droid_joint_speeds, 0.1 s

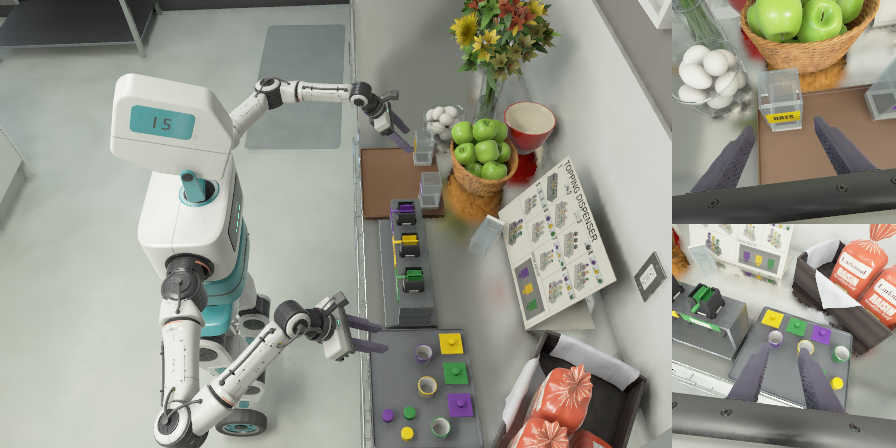R joints 90 85 -68 126 79 -68 32, 499 -333 1143, 70 14 -70, 20 -98 0, 41. L joints 78 64 -72 80 73 -60 18, 652 459 1019, 61 1 -79, 1 -100 0, 85. Torso joints 397. Base. Camera 435 -870 2283, -2 61 -79, 100 -2 -4

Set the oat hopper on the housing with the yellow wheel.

[0.00, -0.01, 0.00, -0.01, 0.00, 0.00, 0.00, 0.68, -0.04, -0.23, 0.01, -0.41, 0.09, 0.11, -0.31, 0.34, 0.000, 0.000, 0.000, 0.00]
